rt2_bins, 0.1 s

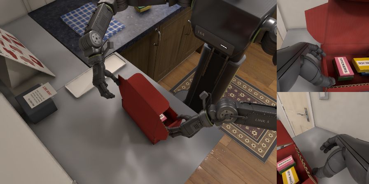R 582 -131 142, -29 64 -71, 91 42 1, 49, tips 12 9 104, 20 70 105, 5 71 106, -8 34 55, -18 33 50. L 497 111 71, 2 -67 -74, -100 -8 5, 57, tips 13 -5 104, 23 -75 105, 5 -74 105, -8 -34 54, -18 -33 49. Base. Camera 886 275 841, -42 -39 -82, -70 71 2

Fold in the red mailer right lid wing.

0 126 132 126 128 128 128 93 128 128 128 128 128 128 128 128 128 128 128 128 128 128 128 128 128 128 128 128 128 76 128 128 128 128 128 128 128 128 128 128 128 128 128 128 128 128 128 128
